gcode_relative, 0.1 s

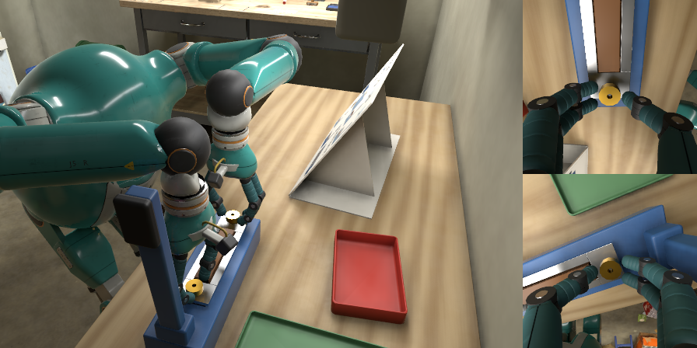R 535 -262 94, 0 0 -100, -4 -100 0, 28, tips 0 -23 145, 12 22 146, -12 22 146. L 483 -89 93, 0 1 -100, -98 -21 0, 28, tips 0 23 145, 12 -22 146, -12 -22 146. Base. Camera 859 -596 588, -44 71 -55, 84 54 2

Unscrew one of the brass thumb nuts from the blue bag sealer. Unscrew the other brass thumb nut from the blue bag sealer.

T1 G91 G1 X0.3 Y0.0 Z-0.7 A0.0 B0.1 C-6.3 S21.7
T1 M100 (thumb) 0.0 1.5 0.0
T1 M100 (index) 0.0 -1.4 0.0
T1 M100 (middle) 0.0 -1.5 0.0
T2 G91 G1 X0.1 Y0.2 Z-0.5 A0.0 B0.1 C-6.2 S20.6
T2 M100 (thumb) 0.0 -1.7 0.0
T2 M100 (index) 0.0 1.7 0.0
T2 M100 (middle) 0.0 1.7 0.0
